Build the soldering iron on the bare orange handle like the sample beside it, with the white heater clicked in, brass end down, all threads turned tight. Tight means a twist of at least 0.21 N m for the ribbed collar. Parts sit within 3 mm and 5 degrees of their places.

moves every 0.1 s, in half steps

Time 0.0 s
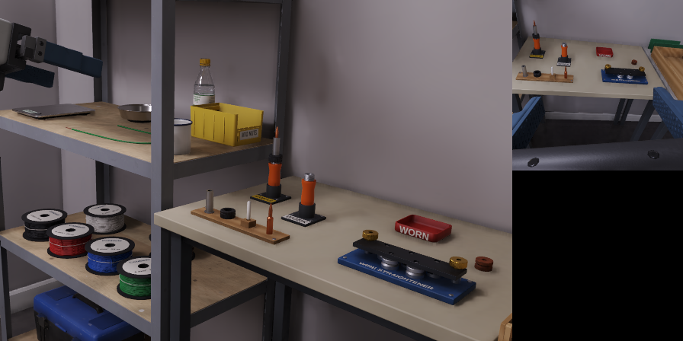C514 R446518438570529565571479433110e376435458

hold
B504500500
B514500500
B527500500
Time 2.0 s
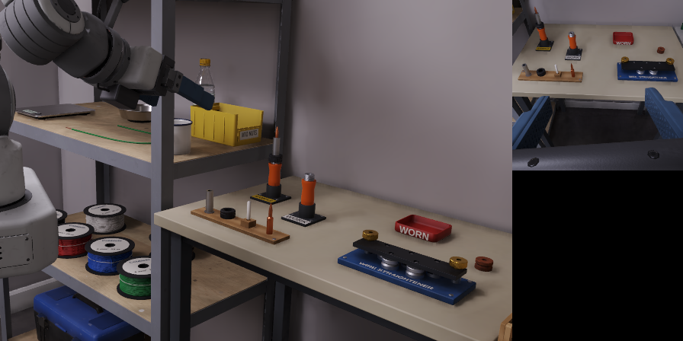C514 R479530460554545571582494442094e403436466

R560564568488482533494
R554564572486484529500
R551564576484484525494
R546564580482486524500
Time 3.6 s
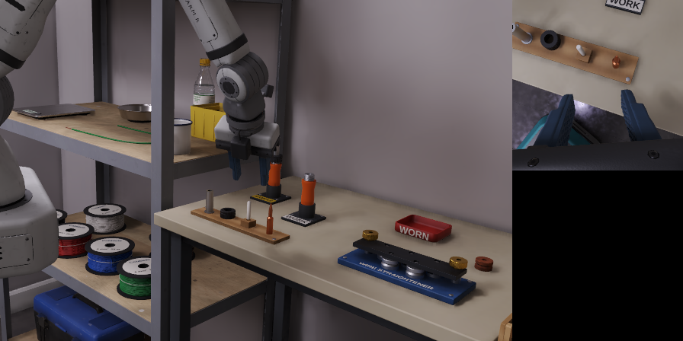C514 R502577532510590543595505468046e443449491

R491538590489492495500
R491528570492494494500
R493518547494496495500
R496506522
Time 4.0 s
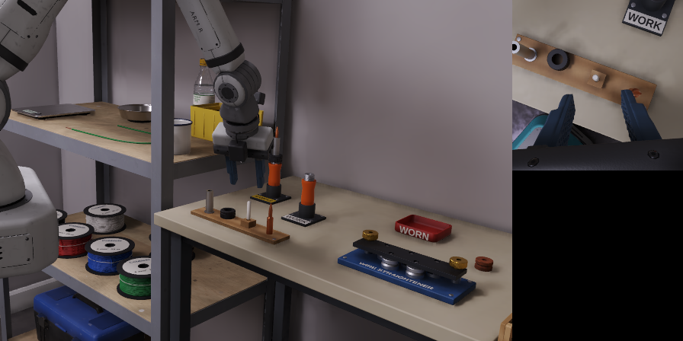C514 R501582546511592538596500472046e445452501

R500502507501500498497
hold
hold
hold
hold
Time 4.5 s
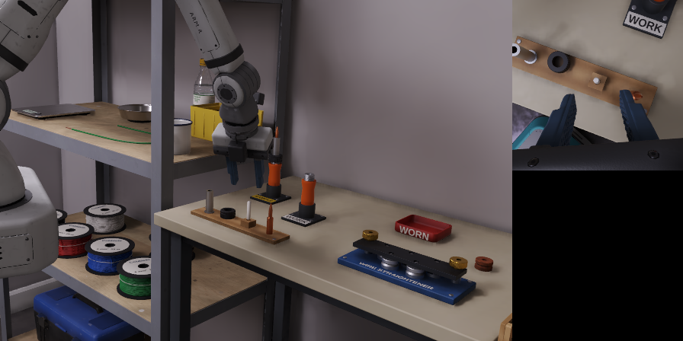C514 R501582546512591539596500472043e445453502

R501524508500500500493
R503550517499500502485
R504568525
R507566525500500500496
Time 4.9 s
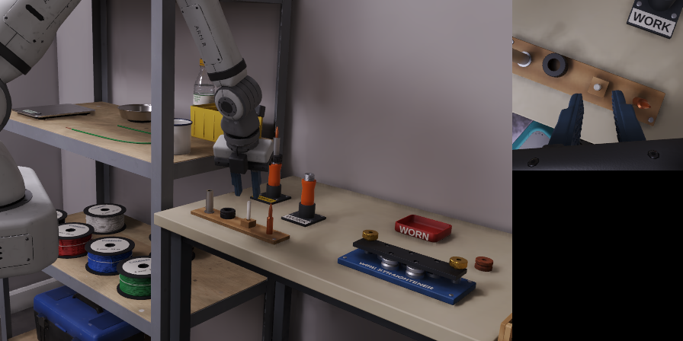C514 R501591549511592539596501472028e451458506

R505554521
R504538515
R503522510
R501512506
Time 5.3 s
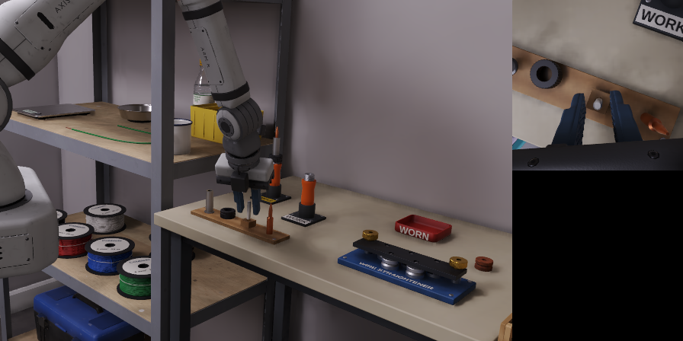C514 R502600553511591539596500472024e456464510

hold
R500500500
hold
R500498500500500500476
hold
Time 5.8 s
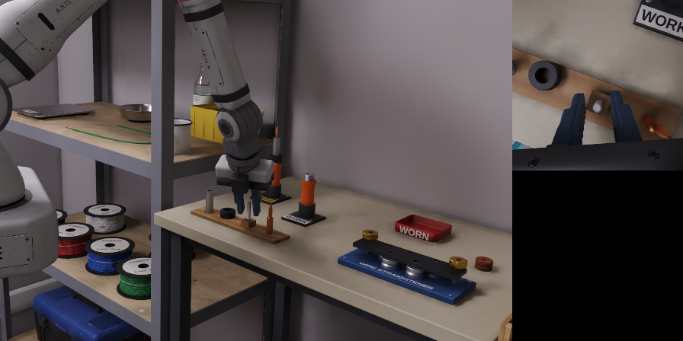C514 R502600553511591539596500472024e457465511

R500500500
hold
hold
hold
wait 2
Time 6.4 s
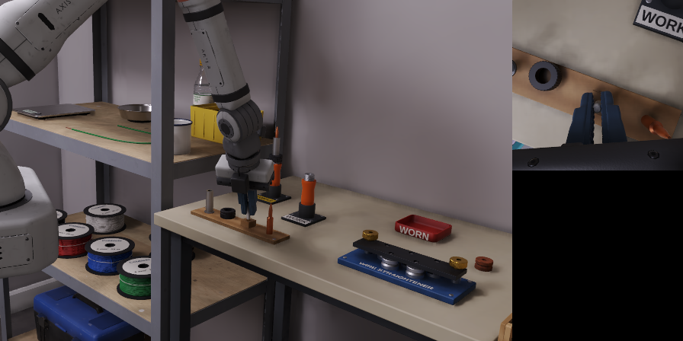C514 R502600553511591539596500472007e457465511

R500480500
R502456501
R511432505
R525422510
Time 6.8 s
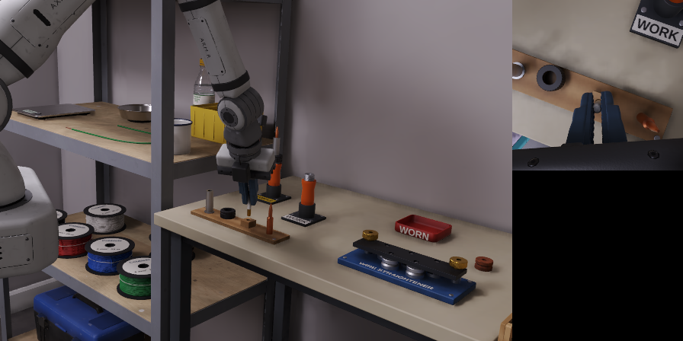C514 R503592553511591539596500472007e452460509

R548430522
R570444533
R582456540
R587460541
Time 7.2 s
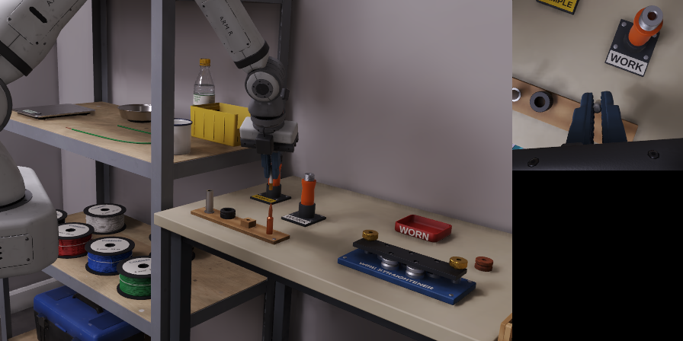C514 R516580559511592539596500472007e452459508

R583464538
R576466535
R559474528
R539482518
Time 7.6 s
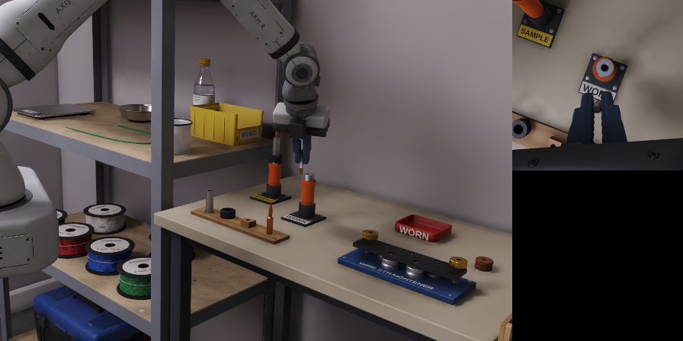C514 R531573566511592538596500472007e457465511

R519492508
hold
hold
hold
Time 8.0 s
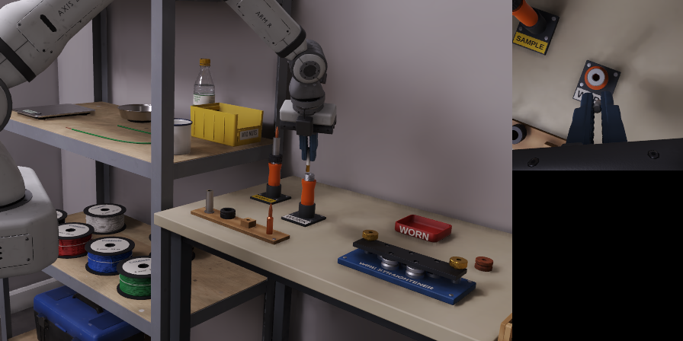C514 R534572567511592539596500472007e458466511

R505498521
R509500539
R508506540
R504512528
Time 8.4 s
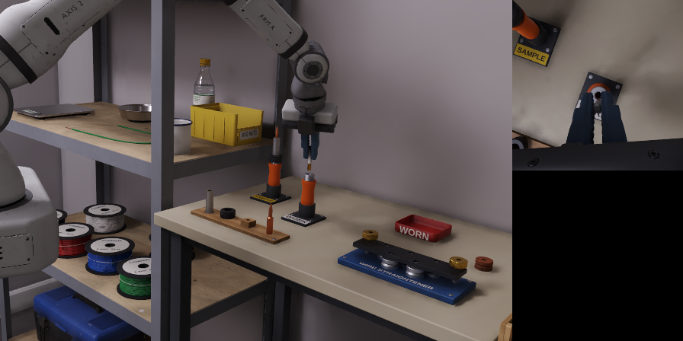C514 R535573574511592538596500472007e459469514

R504512515
R501518506
R500524500
R500526497
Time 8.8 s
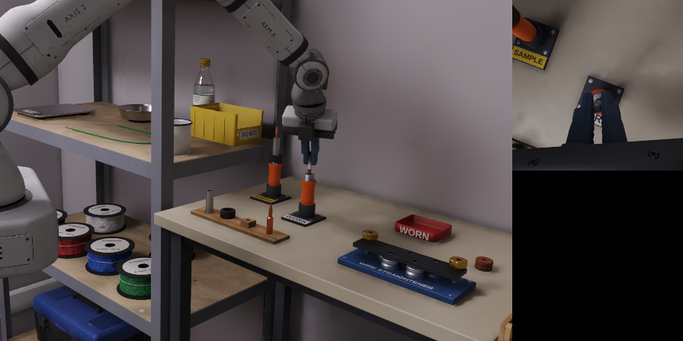C514 R535577575511592539596500472007e461471516

R500524500
R500520503
R500520503
R500526503
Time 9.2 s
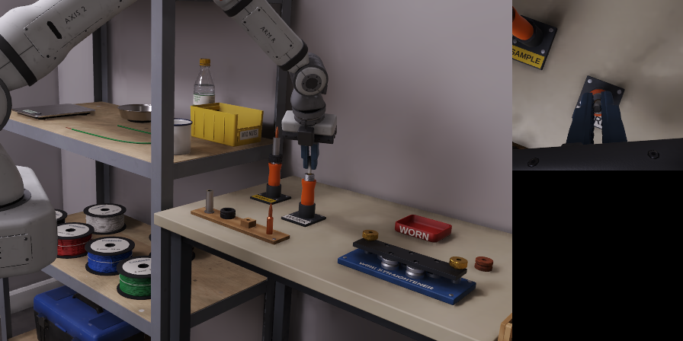C514 R535579575512591539596500472007e462473516

R502526504500500500500
hold
hold
R500516503
R500506500
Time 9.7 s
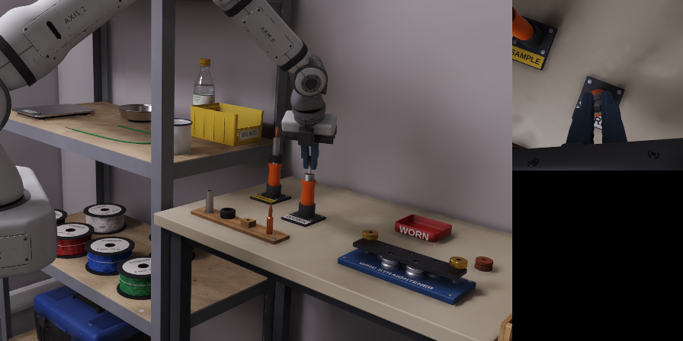C514 R535579575512591539596500472007e462473516

R500500500
R498496499
hold
hold
R498496499500500500513
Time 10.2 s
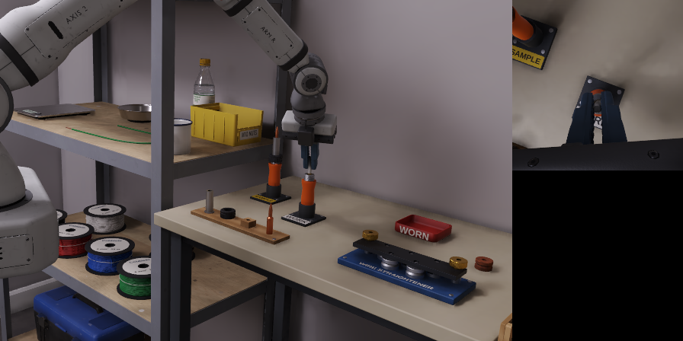C514 R535579575512591539596500472007e461472516

hold
hold
hold
hold
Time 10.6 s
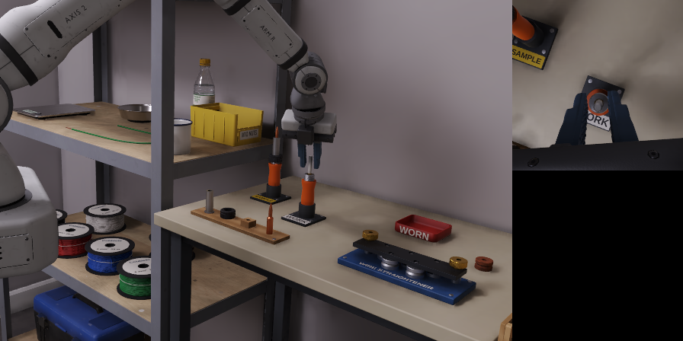C514 R535578575512591539596500472020e461472516

hold
R500498497500500500503
R495490479
R486482458500500500505
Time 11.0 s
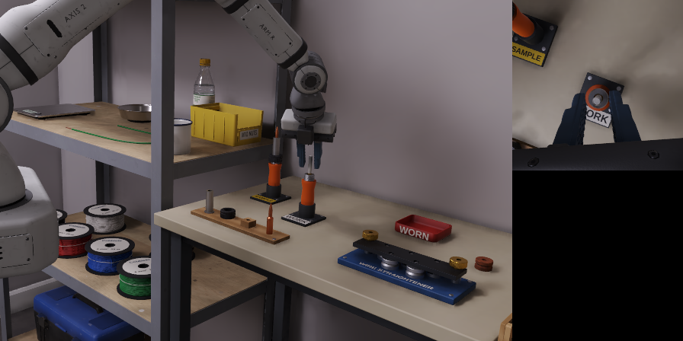C514 R535578572512591539596500472027e461471515

R474484434500502500500
R460494422500504500505
R453514419500506500500
R448530422500506500505
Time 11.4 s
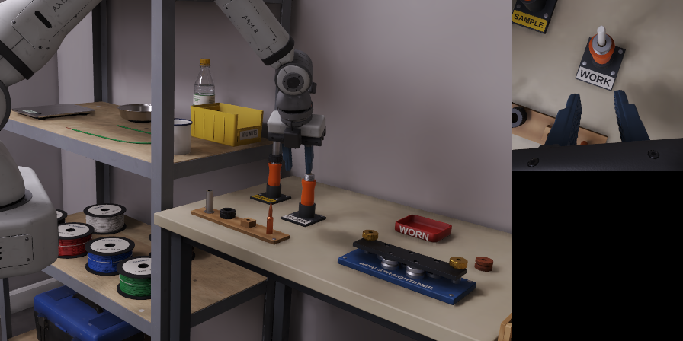C514 R526578557513591539595500469037e456463507

R445538426500508500500
R444538427500508500504
R447536430499508502500
R453534436499506502500
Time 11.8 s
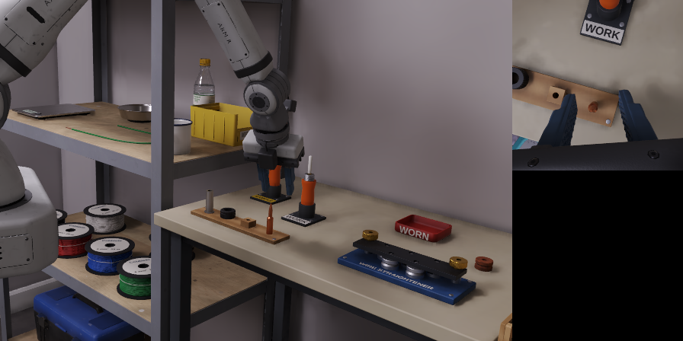C514 R516586542515591538593500464042e454459501

R464528451500504500500
R476518468500504500500
R489508485
R496502495499500502503
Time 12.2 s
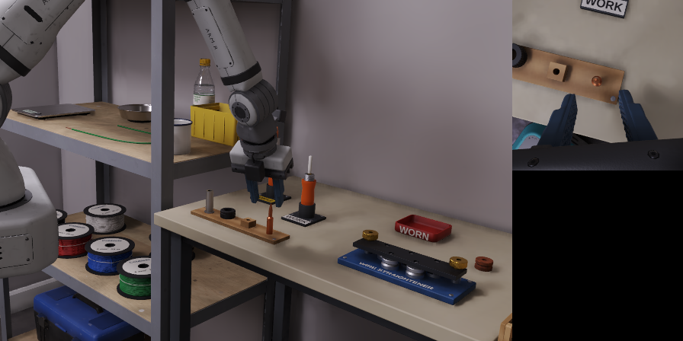C514 R511589536516591538592500462042e454458499

hold
R500500500500500500500
hold
hold
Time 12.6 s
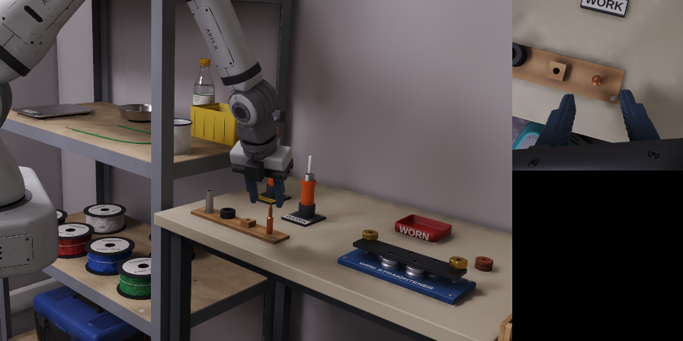C514 R511589536516591538592500462045e454458499

hold
R503520510500500500494
R506542519500500500488
R510556524
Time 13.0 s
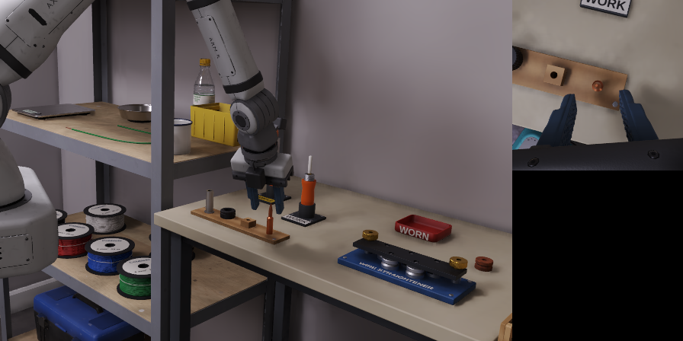C514 R512595539516591538592500462038e456461500

R508554523500500500486
R507544517
R505534514
R503522510
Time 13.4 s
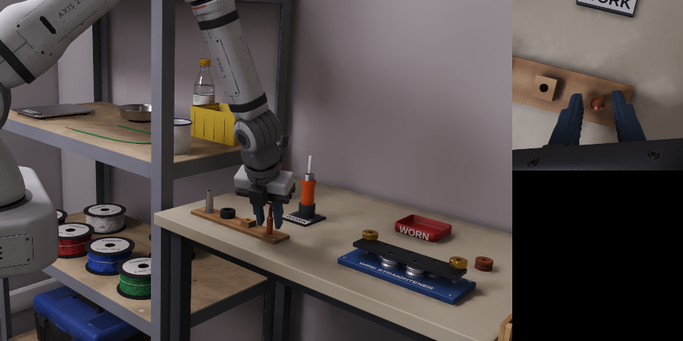C514 R513603543515591538592500462029e462468505

R501510506
R502502501
hold
hold
R500498500500500500471
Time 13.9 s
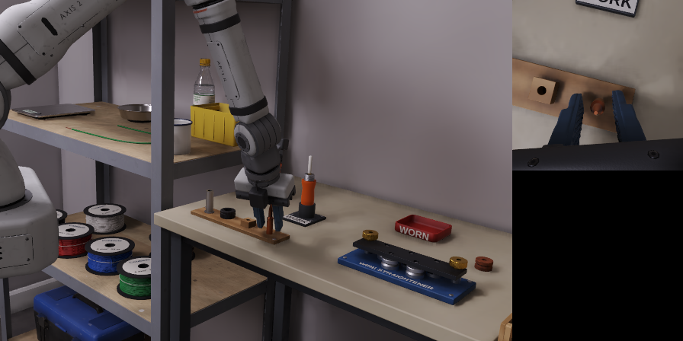C514 R514604543516591538592500462029e463469505

hold
hold
hold
hold
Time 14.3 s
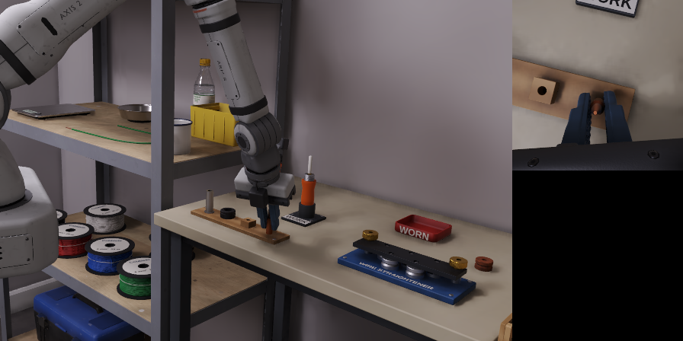C514 R514604543516591538592500462012e463469505

hold
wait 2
R500478500
R502454501
R506426509500498500500
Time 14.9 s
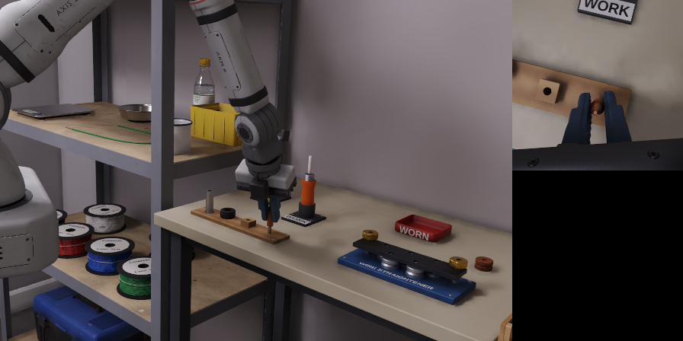C514 R514598543516591538592500462012e461466504

R515414521500494500500
R530414537500492500500
R542422551500492500500
R550430564500494500500
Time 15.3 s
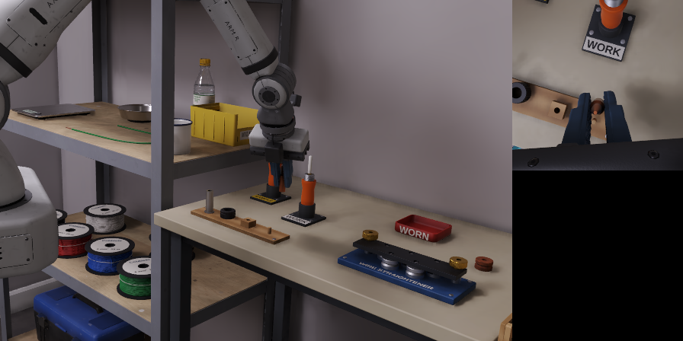C514 R521581551514591539594500467012e454460504

R552432568500494500500
R552436565500494500500
R549440558503494500500
R537454544503496500500
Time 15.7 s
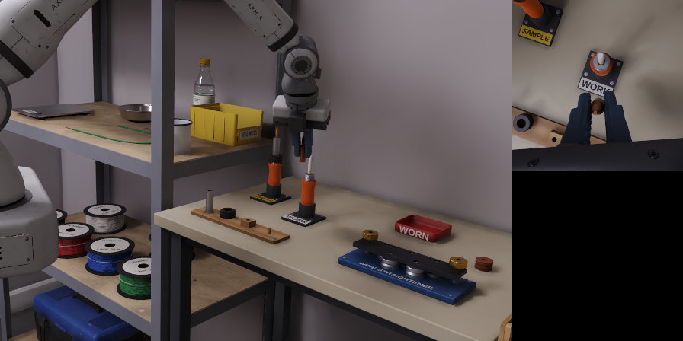C514 R531568564512591539596500471012e455462508

R525468530501496498500
R511484515
hold
R500500500
hold
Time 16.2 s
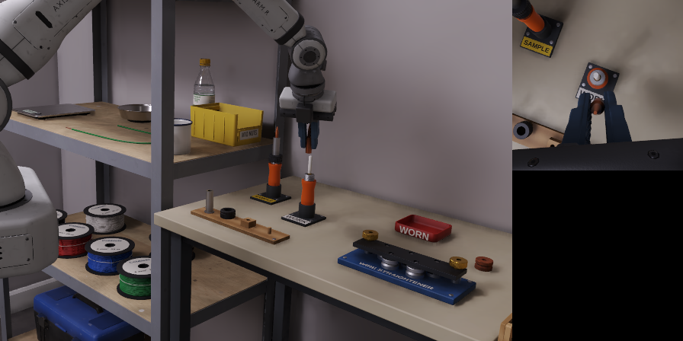C514 R533565567512591540596500472012e455463509

R500500503
R506500519
R510500537
R511506540
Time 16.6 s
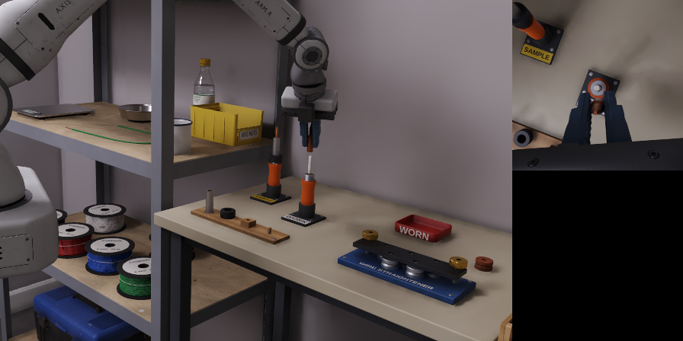C514 R535566572512591540596500472012e456465511

R508510530
R503514517
R501516506
R500528500
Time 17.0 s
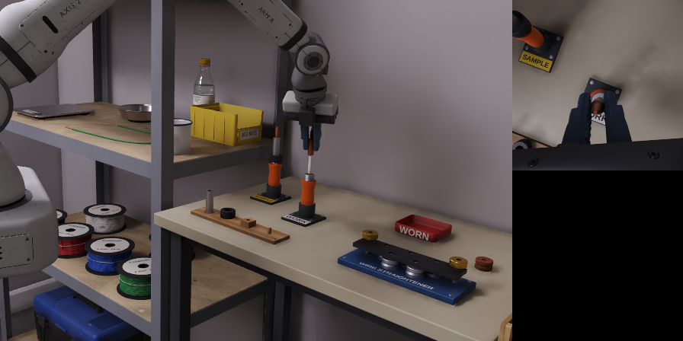C514 R535569575512591540596500472012e458467514

R501536498
R500538500
R500530500
R498520499
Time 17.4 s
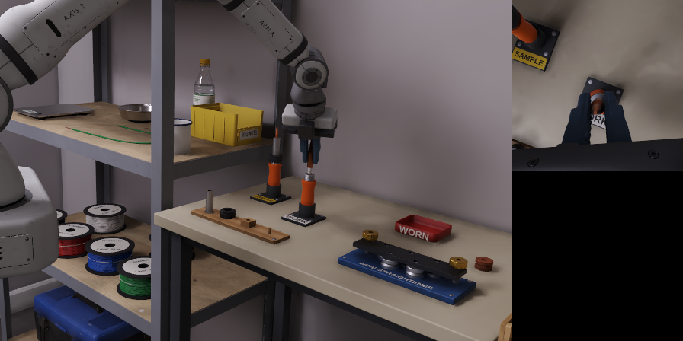C514 R535576575512591540596500472012e460471515

R500510500
R500504500
hold
hold
R500504500499500502513
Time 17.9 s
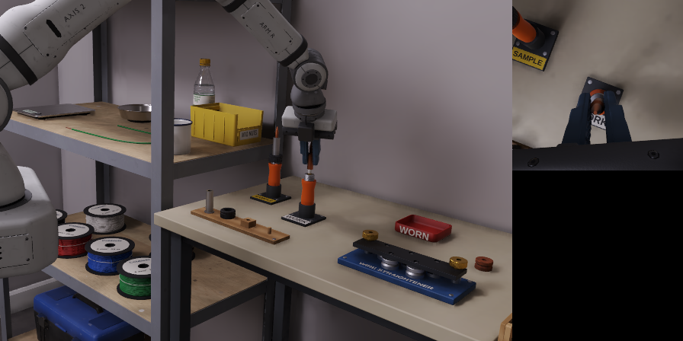C514 R535576575512591540596500472012e461471515

hold
hold
hold
hold
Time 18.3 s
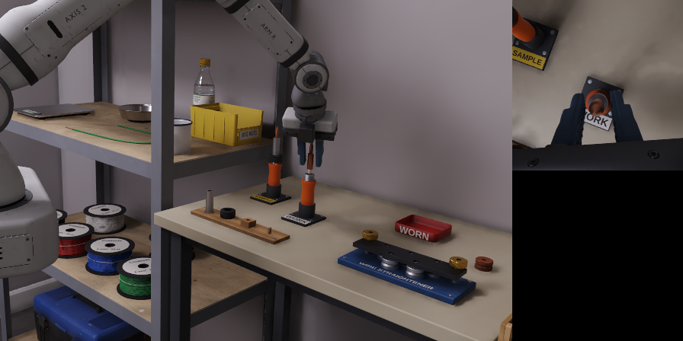C514 R536577575511591539596500472025e461472516

hold
R494494488
R487484466
R467480454500498500505
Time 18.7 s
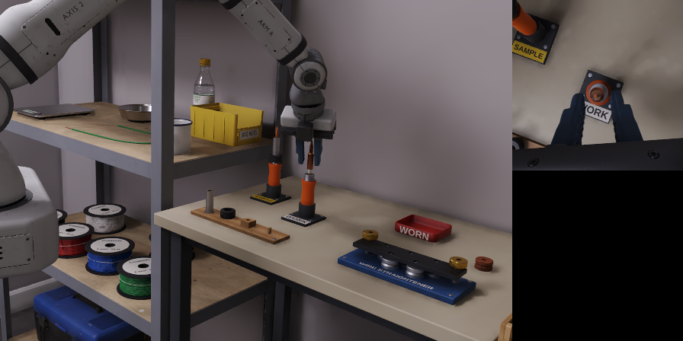C514 R534575571512591539596500472025e460469514

R437490454500494500500
R412508471500490500507
R402524488500488500500
R398532500499488502503
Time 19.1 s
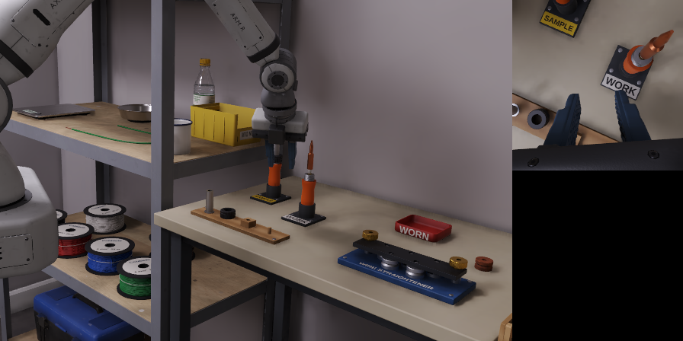C514 R516578566509591540598500479037e452461510

R398534505497488500500
R398534505497486500503
R397534502499486502500
R400534502499488502500
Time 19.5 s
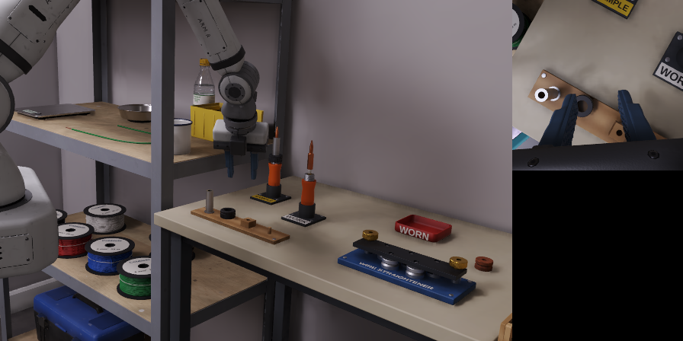C514 R495585567505592540599500488040e446457513

R404532502500488500500
R419528503500490500504
R442520502499492502500
R467512501
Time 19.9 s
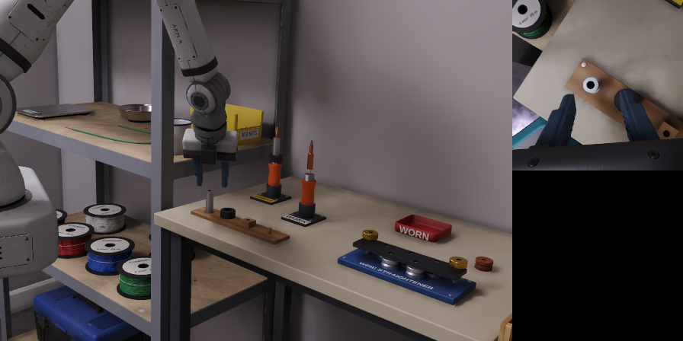C514 R480590567502592540600500494044e442456516

R484504501
hold
hold
hold
hold
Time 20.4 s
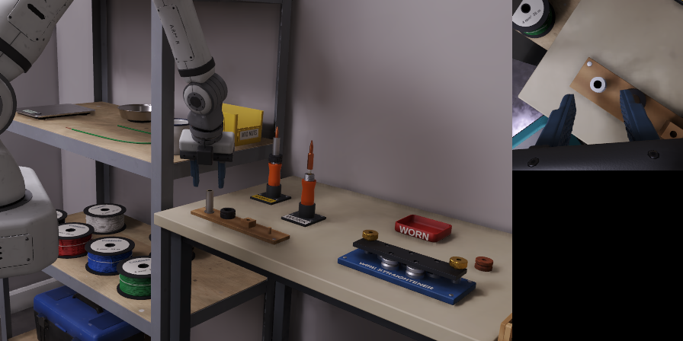C514 R479590568502592540600500494044e441456516

R501518506500500500497
R502534514500500500492
R502546521
R502544521500500500497
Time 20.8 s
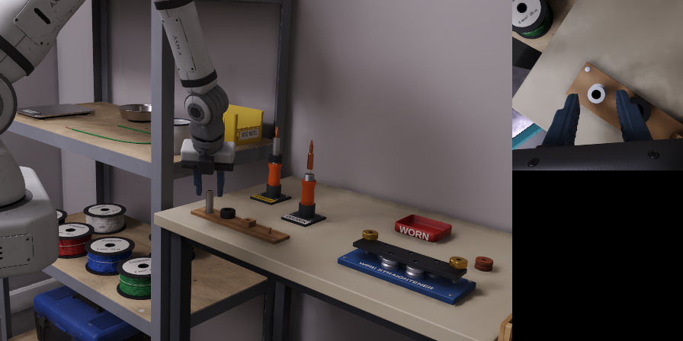C514 R480597571502592540600500494033e445460520

R499536514
R500526510
R500518507
R499510504
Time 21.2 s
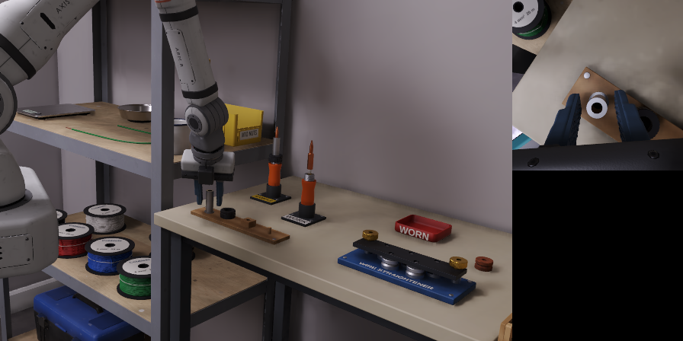C514 R480603573502592540600500494033e448465524

hold
R500500500
hold
R500500500500500500467
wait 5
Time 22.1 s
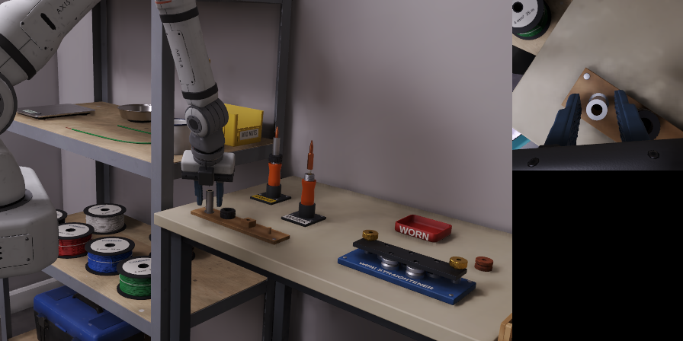C514 R480603573502592540600500494033e448465525

hold
hold
hold
hold
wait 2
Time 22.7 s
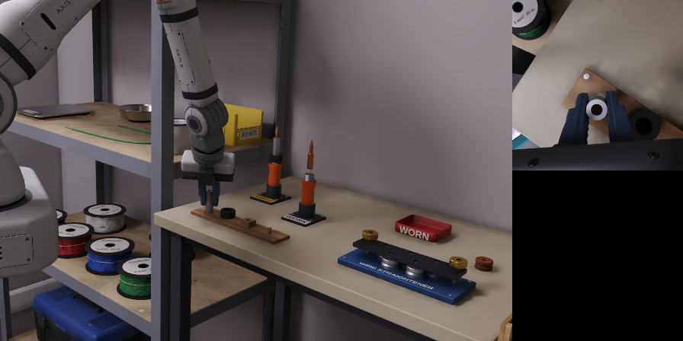C514 R480603573502592540600500494016e448465525

R500478500
R503452500
R513426499501504498500
R530414497501508498500
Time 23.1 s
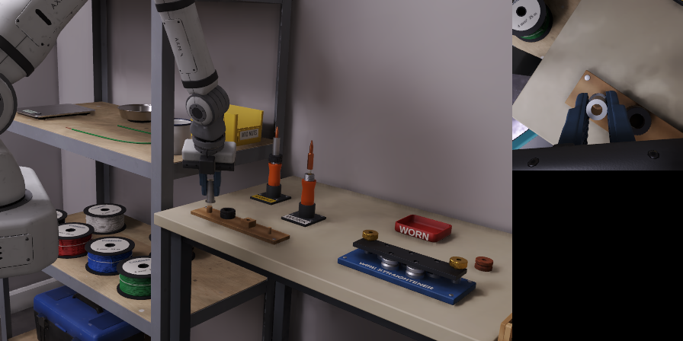C514 R481594573503592540600500493016e444460521

R555418495500510500500
R577428492500510500500
R589438490500510500500
R591440490500510500500
